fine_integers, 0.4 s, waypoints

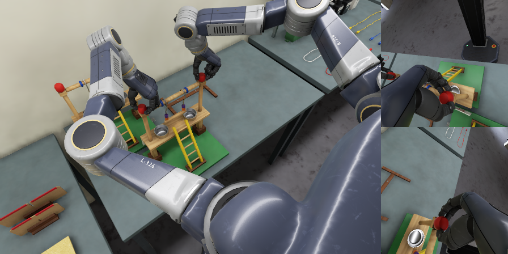R 584 -102 365, 4 23 -97, -17 -96 -24, 23, tips 13 28 124, 24 66 125, 6 65 125, -10 43 56, -22 41 51. L 578 151 366, 16 18 -97, 67 70 24, 22, tips 17 -27 124, 24 -64 125, 6 -66 125, -10 -43 56, -22 -42 51. Base. Camera 75 316 951, 48 -34 -81, -59 -81 -1
58444,-10205,36514,-28932,2535,-235,2298,1268,2782,12364,2411,6615,12510,634,6546,12515,-999,4264,5555,-2195,4144,5063,57783,15118,36650,11293,28212,3445,2243,1747,-2744,12432,2389,-6355,12536,574,-6619,12477,-1007,-4326,5578,-2172,-4152,5082,0,0,0

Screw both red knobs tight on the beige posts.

58446,-10156,36535,-28275,6586,-676,711,1576,3388,12264,2319,6238,12413,620,6260,12461,-1049,4216,5606,-2155,4145,5053,57833,14836,36663,15077,26038,3207,788,1470,-3261,12333,2383,-6210,12529,560,-6432,12453,-1021,-4355,5555,-2134,-4151,5083,-21,50,-4
